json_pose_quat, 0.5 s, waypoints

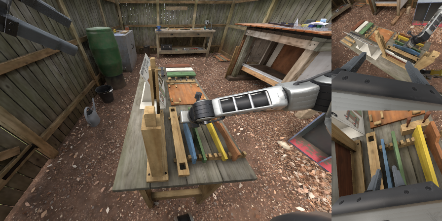R 478 -204 112, 57 -8 -82, -13 -99 0, 30. L 460 141 484, 43 -66 -61, -90 -28 -33, 110. Base. Head -11 41. Camera 122 -17 517, 74 -15 -66, -20 -98 0
{"right": {"position": [0.478, -0.204, 0.112], "rotation": [0.020, 0.951, -0.060, 0.302], "gripper": 0.030}, "left": {"position": [0.460, 0.141, 0.484], "rotation": [0.120, 0.679, -0.588, 0.422], "gripper": 0.110}, "base": [0.000, 0.000, 0.000], "head": [-0.200, 0.721]}

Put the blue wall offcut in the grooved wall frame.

{"right": {"position": [0.518, -0.208, 0.056], "rotation": [0.022, 0.950, -0.064, 0.305]}, "base": [0.000, 0.000, -0.001]}
